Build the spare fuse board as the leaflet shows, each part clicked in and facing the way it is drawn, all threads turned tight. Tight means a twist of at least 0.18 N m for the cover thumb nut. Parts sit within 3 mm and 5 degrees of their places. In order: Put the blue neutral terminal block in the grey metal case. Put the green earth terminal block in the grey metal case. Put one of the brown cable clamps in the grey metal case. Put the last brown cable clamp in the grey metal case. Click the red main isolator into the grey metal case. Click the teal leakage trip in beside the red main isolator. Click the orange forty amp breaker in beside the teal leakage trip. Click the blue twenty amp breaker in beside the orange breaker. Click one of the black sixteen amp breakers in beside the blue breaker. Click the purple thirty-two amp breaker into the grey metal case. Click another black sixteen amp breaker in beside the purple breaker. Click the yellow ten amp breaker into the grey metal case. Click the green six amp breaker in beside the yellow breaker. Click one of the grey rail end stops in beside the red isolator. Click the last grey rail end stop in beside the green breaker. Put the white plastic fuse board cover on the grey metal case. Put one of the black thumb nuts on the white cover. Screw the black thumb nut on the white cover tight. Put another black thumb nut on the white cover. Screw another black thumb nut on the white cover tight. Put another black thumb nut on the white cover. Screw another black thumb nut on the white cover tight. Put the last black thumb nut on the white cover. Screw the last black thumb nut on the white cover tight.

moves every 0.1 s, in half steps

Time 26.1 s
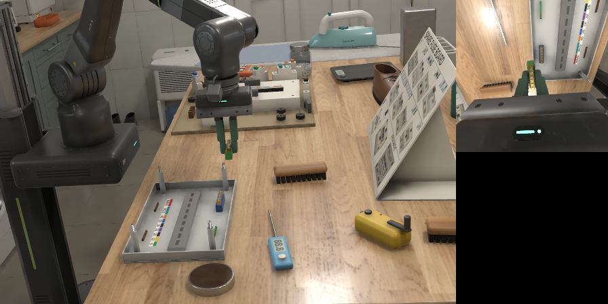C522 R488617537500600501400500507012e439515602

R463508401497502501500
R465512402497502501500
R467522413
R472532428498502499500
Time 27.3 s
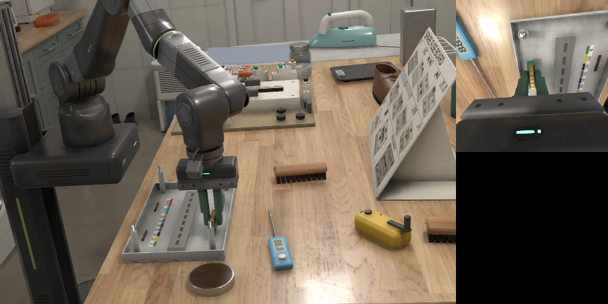C522 R479642510500600500400500509012e442535581

hold
hold
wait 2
R498496506
hold
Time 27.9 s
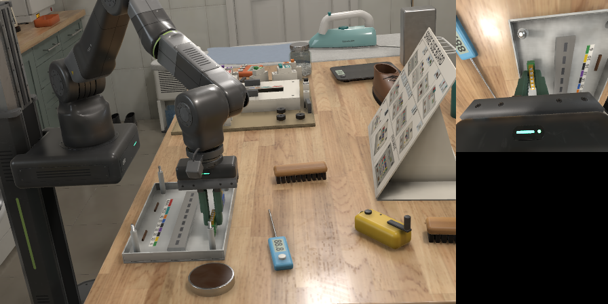C522 R479642510500600500400500509012e442535581

hold
hold
R499506502
R499514502
R499516502
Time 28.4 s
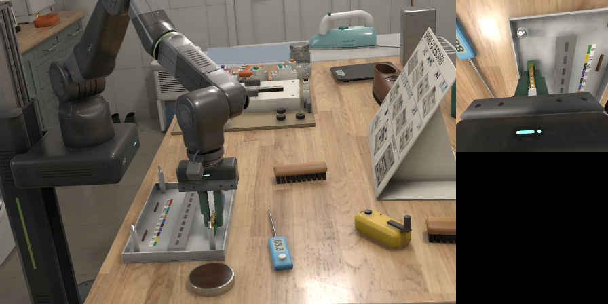C522 R479643510500600500400500509012e443536581

R499512502
R498516503
R498520503
R498526503
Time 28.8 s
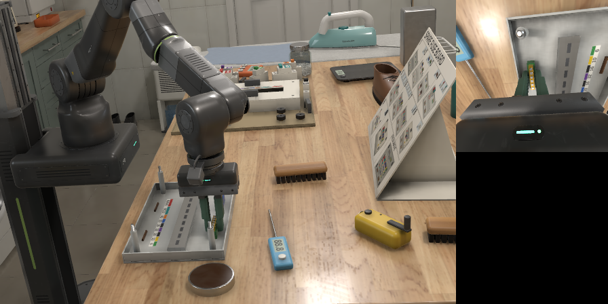C522 R479645510500600500400500509012e443537580

R498534503
R498534503
R498532503
R498520503
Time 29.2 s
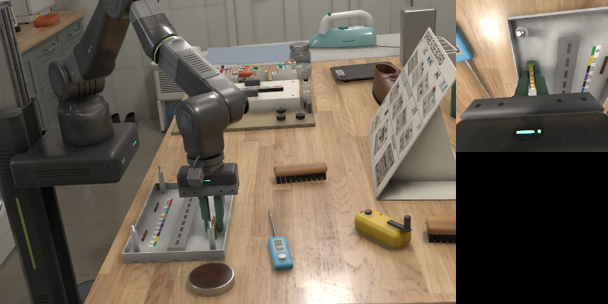C522 R479646510501600500400501509012e443537580

R498508503
R498500503
R498494503
R498492503
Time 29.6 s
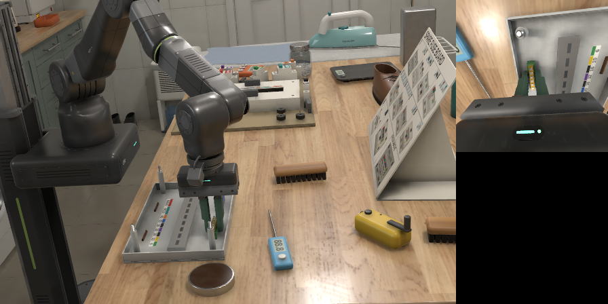C522 R479646510500600500400500509012e443537580

hold
hold
R499492502500500500510
R499492502500500500506
hold
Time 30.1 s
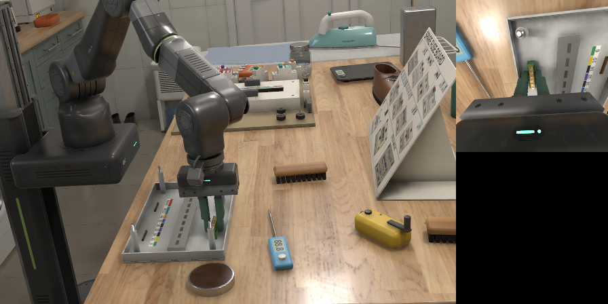C522 R479645510501600500400501509022e443536580

hold
hold
R496500502
hold
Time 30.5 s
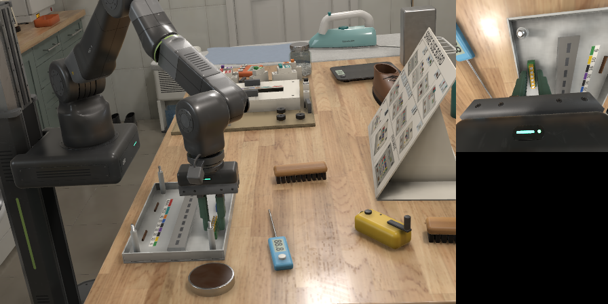C522 R479645510500600500400500509018e443536580

hold
hold
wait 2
R499482502
R499462502
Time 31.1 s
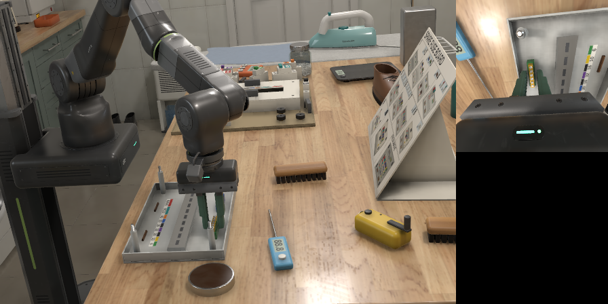C522 R479643510500600500400500509018e442536581

R499432502
R498412506
R497412519
R497426538500498500540
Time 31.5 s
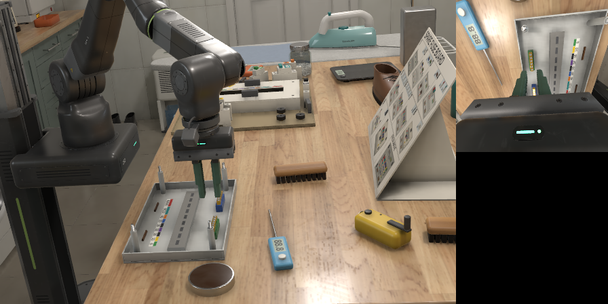C522 R479626513500600500400500509018e439528586

R495446568500496500540
R493460595500494500540
R490472607500492500540
R490480610502492501539
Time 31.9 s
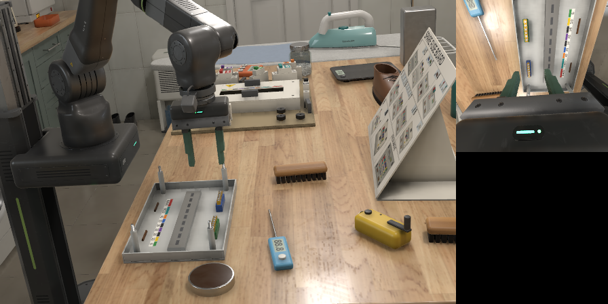C522 R477618533500600500400500504059e434515599

R492488611502494501500
R492490611500494500500
R490494610500492500500
R490496610500492500500
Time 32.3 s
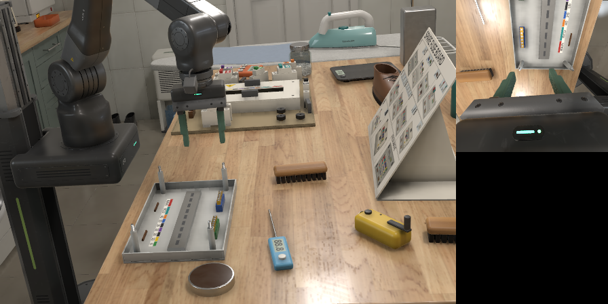C522 R475617556500600499400500498066e429505614

R492496611502494501500
R492496611502494501500
R493498609500494500500
R492500611501492498500
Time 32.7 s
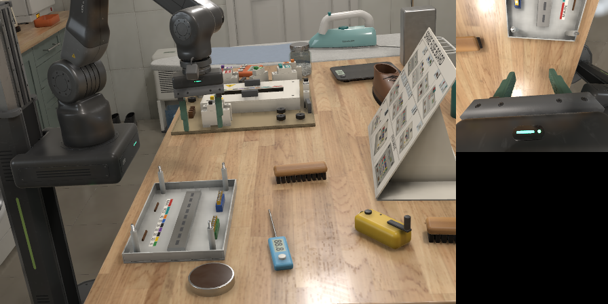C522 R474616580500600499400500494066e423498627

R490498610503492499500
R490498610502494501500
R492498611500494500500
R493500609500492500500
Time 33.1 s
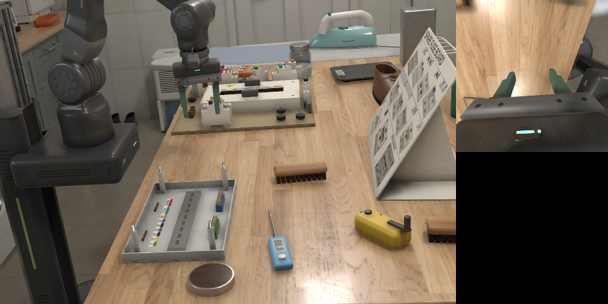C522 R472616603500600499401500488066e416494639

R491500608503492499500
R493500609503494499500
R493498609500494500500
R492498611500492500500
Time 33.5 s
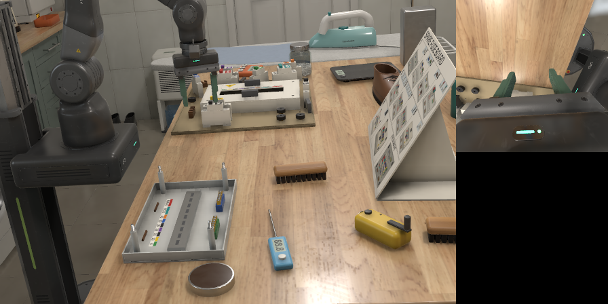C522 R470616627500600499401500483066e409492647

R493498609503492499500
R493498609503494499500
R493500609502494501500
R495500610502492501500
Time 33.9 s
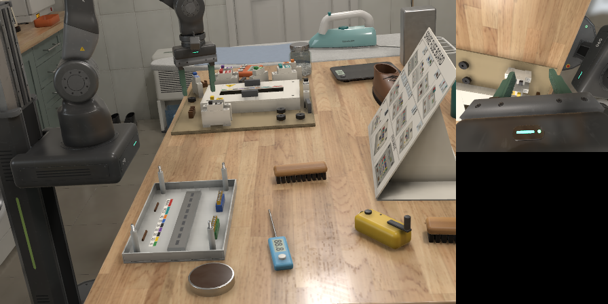C522 R468616650500600499402499478066e404491653

R495500610503492499500
R495498610501494498500
R495498610501494498500
R495498610502492501500
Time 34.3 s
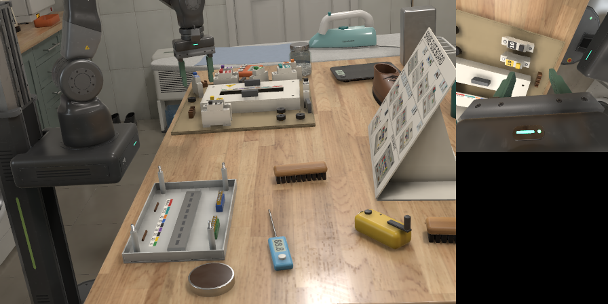C522 R466616674500600499404500473066e403491658

R495500610502492501500
R495500610503494499500
R495498610503494499500
R495498610502492501500
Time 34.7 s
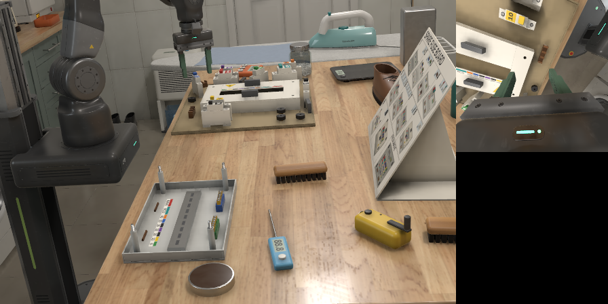C522 R464616697500600499405500468066e405492665

R495500610502492501500
R495500610502494501500
R496500608502494501500
R496502608503492499500
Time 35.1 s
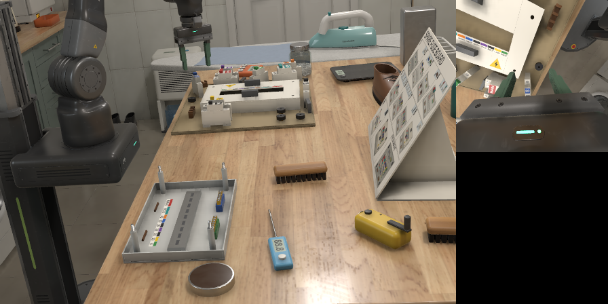C522 R463616721500600499407500463066e409495677

R493502609503492499500
R493504609500492500500
R494506607500494500500
R493510604502494501500
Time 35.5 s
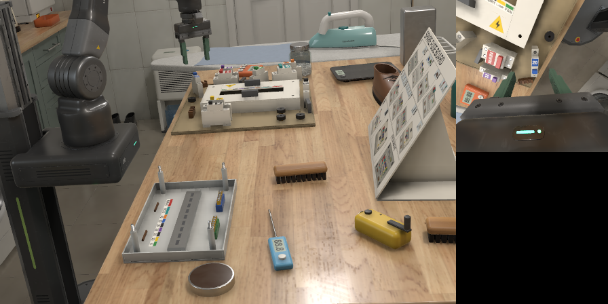C522 R461618744500600499409500458066e411500690

R493514602503494499500
R494520593503494499500
R495524565502494501500
R497524536
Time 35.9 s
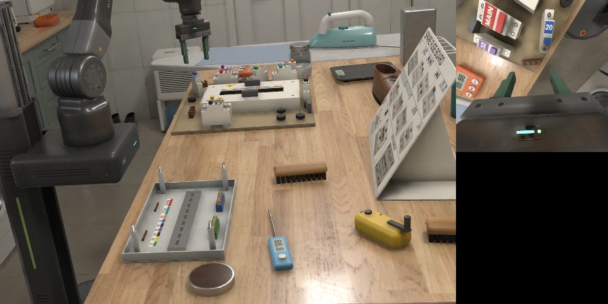C522 R460623762500600499411499454066e413508703

R499514513
hold
hold
hold
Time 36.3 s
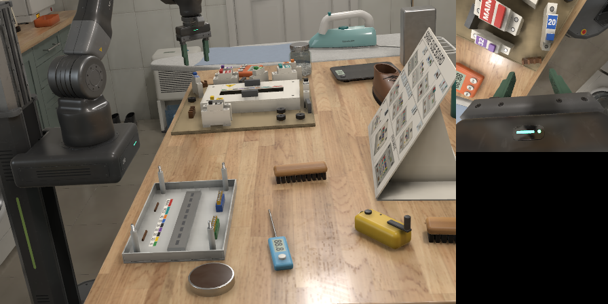C522 R460624763500600500411500454066e414509705

hold
hold
R500500496
R502500494
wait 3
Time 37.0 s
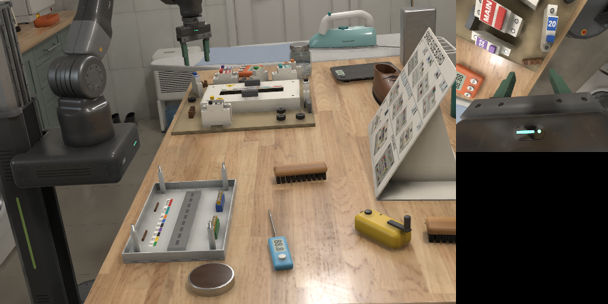C522 R460624762500600500411500454066e414509705

R498512499
R498528499
R499550497
R499566497
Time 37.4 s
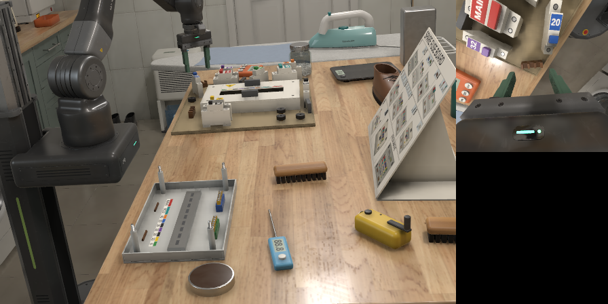C522 R460632762500600500411500454066e415511708

R499568497
R498560499
R499544497
R499530497
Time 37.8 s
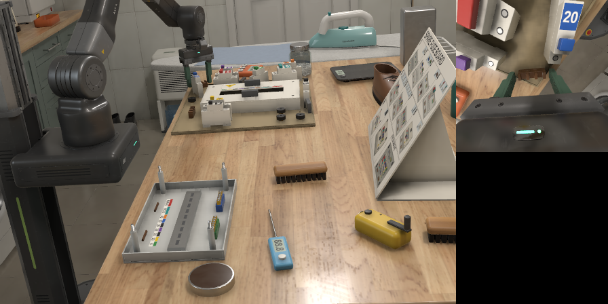C522 R460644762500600500411500454066e418517714

R499514497
hold
hold
R498498499501500498460
R498498499500500500460
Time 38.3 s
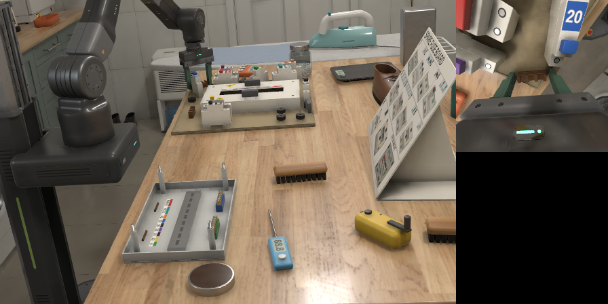C522 R460645762500600500411500454066e419518715

R498498499500500500460
R501498498
R499500497500500500460
R499500497500500500490
R499500497500500500490
R499500497500500500490
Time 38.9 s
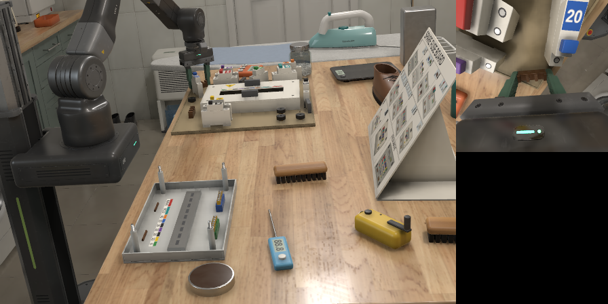C522 R460645762500600500411500454053e419518715

hold
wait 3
R498484499
R498462499
R500432500
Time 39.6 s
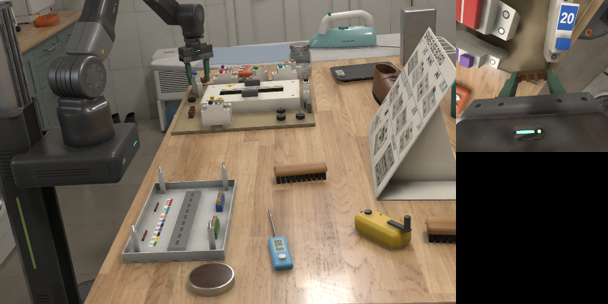C522 R460640762500600500411500454053e418516713

R499412497
R499412494
R500426486500498500500
R501446458500494500500
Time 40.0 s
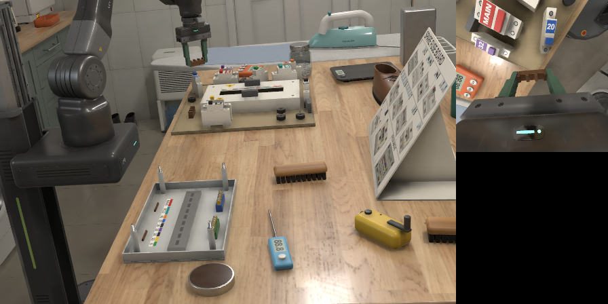C522 R460623760500600500412500453053e414508704

R499460423500490500500
R499474400500488500500
R498484390500486500500
R499490388498486499500
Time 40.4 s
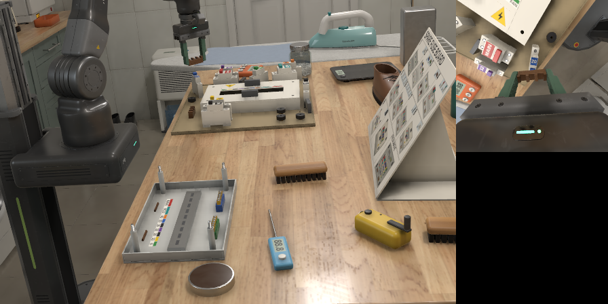C522 R460618739500600501417500445053e411500690

R499492388498486499500
R500496391500486500500
R498496397499486502500
R498498421497490501500
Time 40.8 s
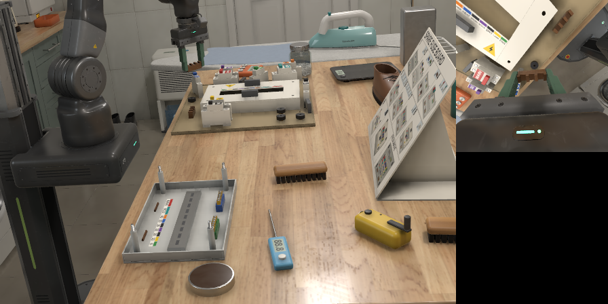C522 R460617717500600501423500437053e407495676

R499498445498494499500
R500500448498494499500
R500498436500492500500
R498500413500488500500
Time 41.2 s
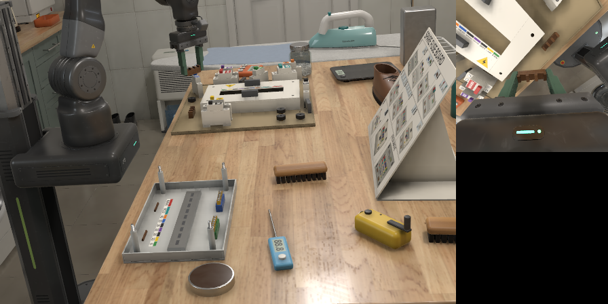C522 R460617704500600500426500432053e405493670

R497498396500486500500
R497498389500486500500
R498500387498486499500
R498500387498486499500
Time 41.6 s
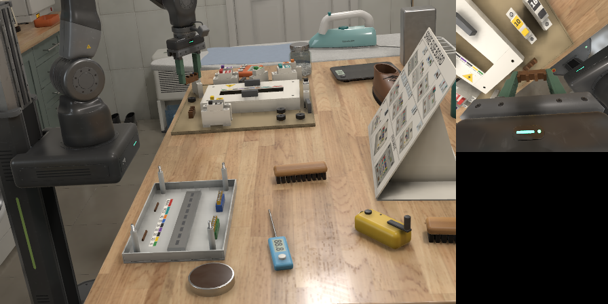C522 R460617680500600501434501425053e401491660

R495498388498486499500
R495500388497486501500
R495500388497486501500
R495500388498486499500
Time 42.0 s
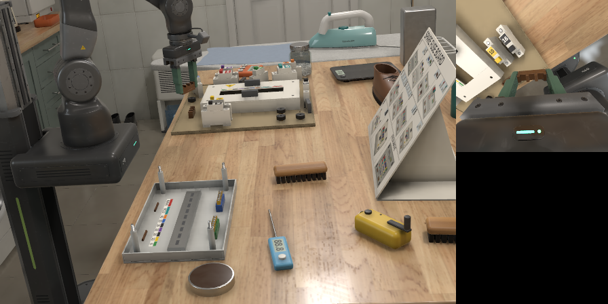C522 R459617656500600501442501418053e397490653

R492498389498486499500
R492498389497486501500
R493500387497484501500
R493500387497484501500
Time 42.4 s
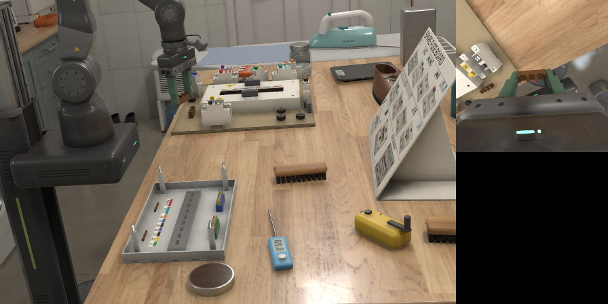C522 R457617633500600501452501412053e396490650

R490500388498486499500
R489500389498486499500
R488500388497486501500
R489498387497486501500
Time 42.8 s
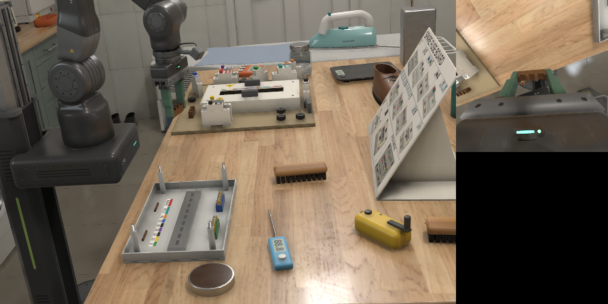C522 R455617609500600501462501408053e401491645

R489498389497486501500
R488500395497486501500
R489500405499488502500
R492500431499490502500
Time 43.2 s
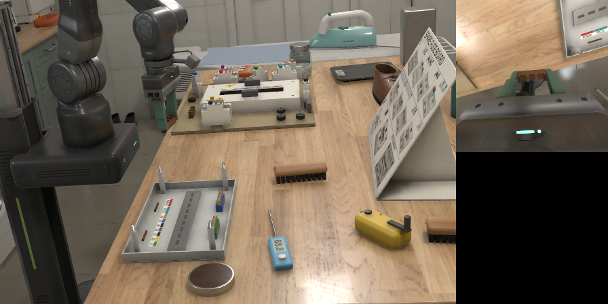C522 R452617588500600501470501404053e407492636

R495500452497494501500
R494498446498494499500
R489500427500490500500
R488502407500488500500
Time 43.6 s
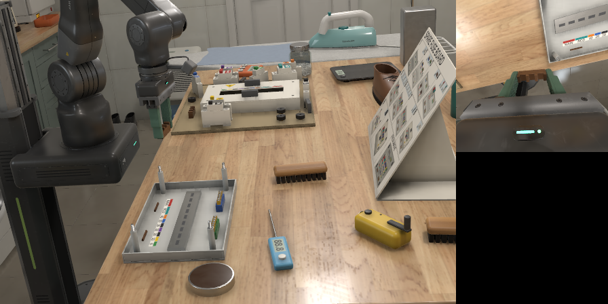C522 R450617574500600501477501403053e411494630

R485504396497486501500
R483508392497486501500
R483512395500486500500
R485522403500488500500
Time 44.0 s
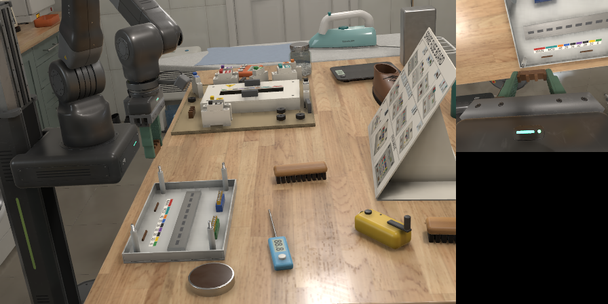C522 R447619551500600501487501401053e416499615

R486532418497490501500
R491548450497492501500
R497562482
R500568500
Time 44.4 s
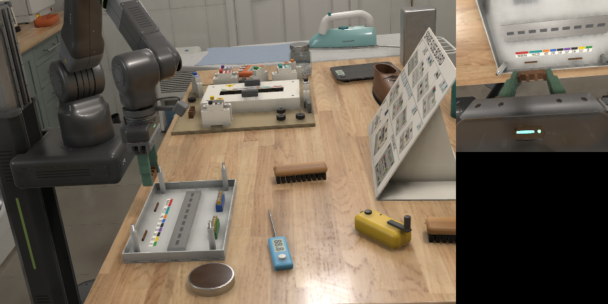C522 R446631541500600500492500400053e421506603

R500566504
R500554504
R499538502
R499518502
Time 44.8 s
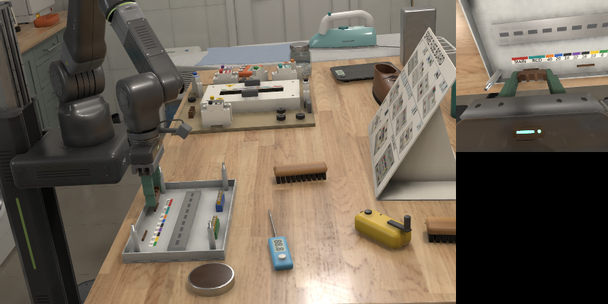C522 R446642541500600500492500400053e425511597

R499504502
hold
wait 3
R498498506
hold
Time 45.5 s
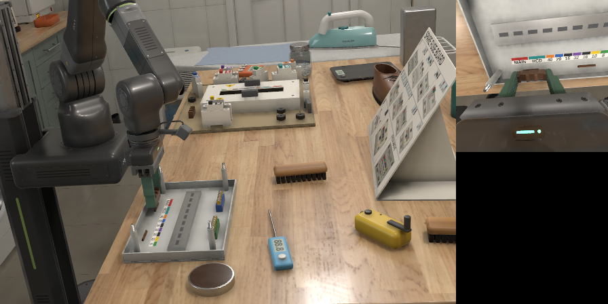C522 R446642542500600500492500400053e425511597

hold
hold
R499508502
R499514502
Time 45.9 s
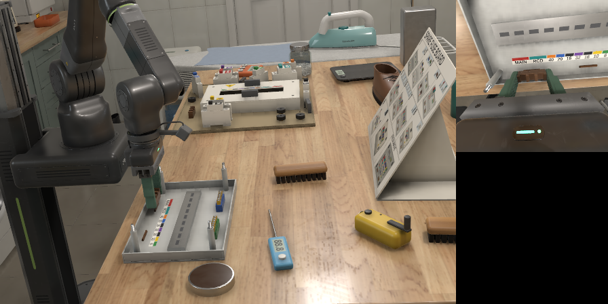C522 R446643542500600500492500400053e426512597

R501516503
R501514503
R498516503
R499520502
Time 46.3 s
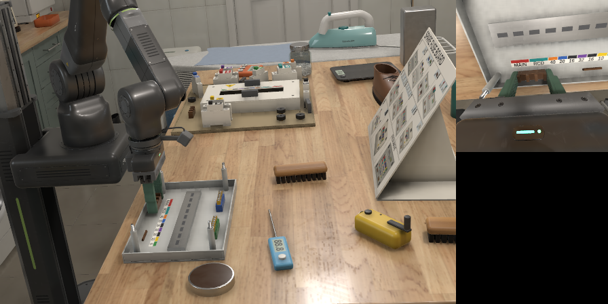C522 R446646542500600500492500400053e427513595

R499528502
R499536502
R499536502
R499534502
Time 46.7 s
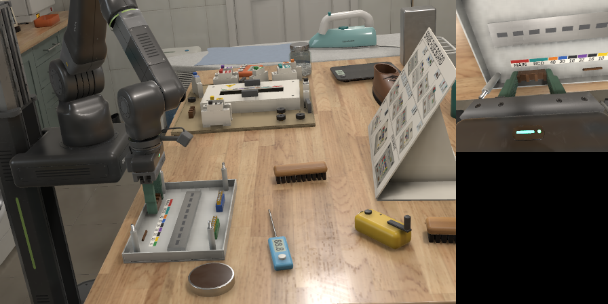C522 R446646542500600500492500400053e427514594

R499522502
R499508502
R499500502
R499494502
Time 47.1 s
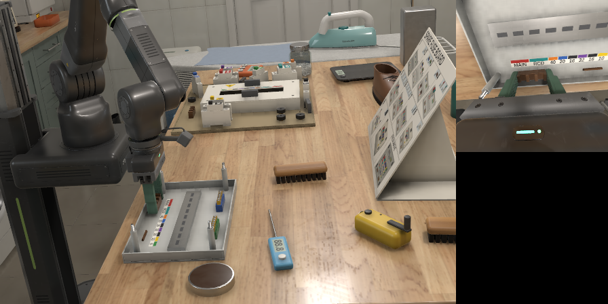C522 R446646542500600500492500400053e427513595

hold
hold
R499494502500502500510
R499494502500502500509
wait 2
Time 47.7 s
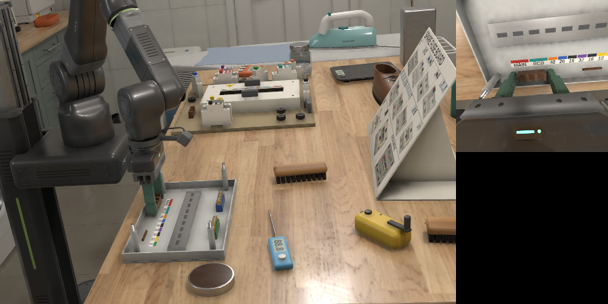C522 R446645542500600500491500400062e427513595

hold
hold
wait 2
R499482502
R499460502
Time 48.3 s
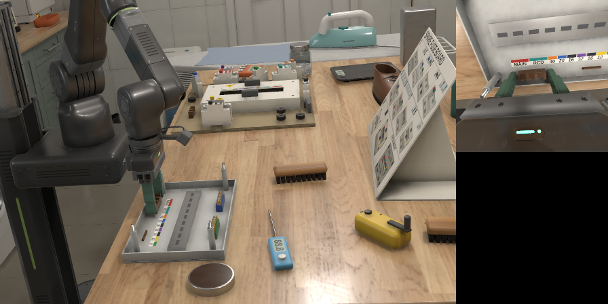C522 R446644542500600500491500400062e426512596

R498432503
R498412506
R502408520
R505422541500500500504
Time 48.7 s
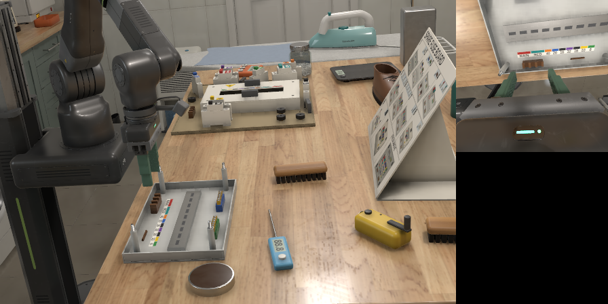C522 R446627544500600500491500400062e420504606

R510442570
R511460595
R513474607
R513484610
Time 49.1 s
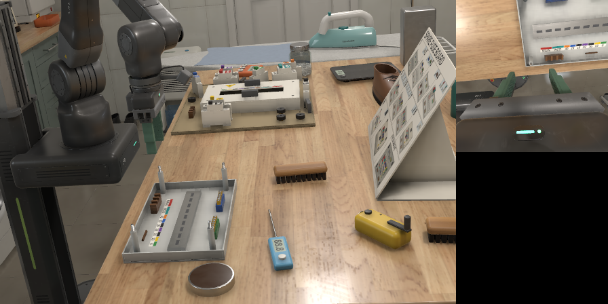C522 R448618562500600500491500400066e414497621

R516492607
R514496601
R509498579
R507498556501498498500
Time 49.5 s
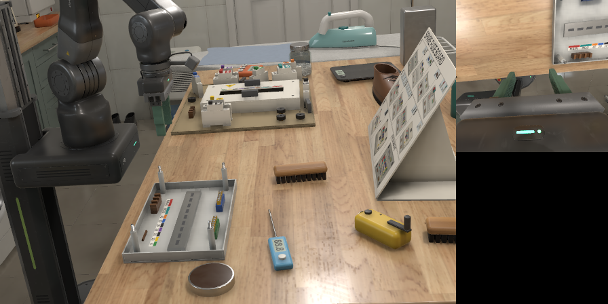C522 R451616582500600499491499400066e409493633

R506498554
R508500566
R512500586502500501500
R514500601
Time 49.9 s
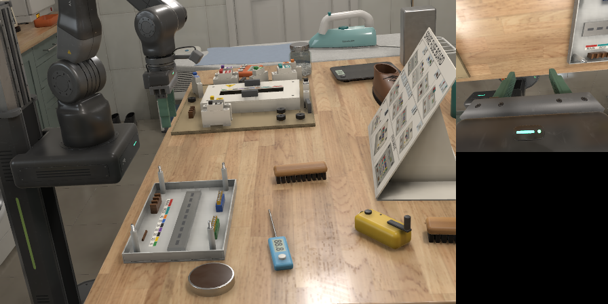C522 R453616597500600500492500400066e405491640

R513500610
R512500612
R512500612
R511498611
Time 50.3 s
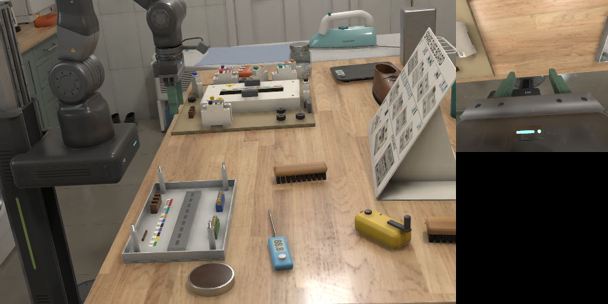C522 R456617620500600499492499400066e399490647

R511498611
R511500611
R510500612
R508500611
